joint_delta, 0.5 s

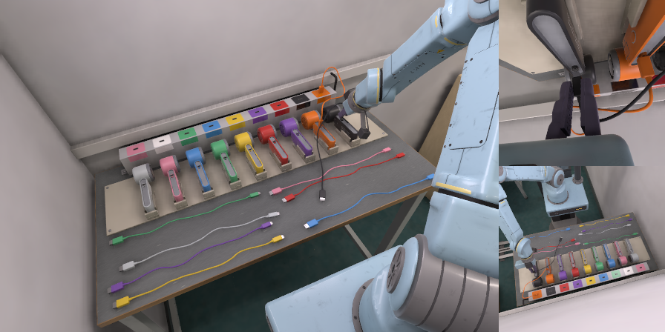R joints 48 46 27 110 -7 -3 -26, 597 -233 82, 57 1 -82, -1 100 0, 11. Torso joints 526. Base. Camera 18 260 640, 65 -19 -73, -36 -93 -8

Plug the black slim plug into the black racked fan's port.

R492518489497502484502489 B500500500
